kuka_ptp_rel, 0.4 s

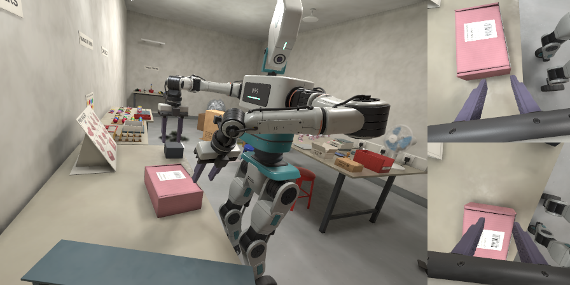R joints 90 23 -90 85 90 -90 146, 504 -92 953, 0 0 -100, -100 -9 0, 60. L joints 89 65 -100 100 114 -61 -60, 457 230 921, 3 -50 -86, -100 -7 1, 50. Torso joints 386. Base. Camera 704 784 1236, -42 -86 -29, -91 40 13

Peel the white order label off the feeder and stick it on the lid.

END
